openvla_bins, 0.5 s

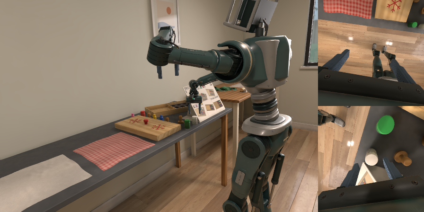R 264 46 1531, 8 97 25, -98 4 17, 63. L 51 -163 1081, 8 97 25, 75 -22 62, 110. Base. Camera 1336, -8 -97 -25

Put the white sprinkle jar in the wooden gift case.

130 159 137 129 127 130 129 128 128 128 128 128 128 255 128 128 128
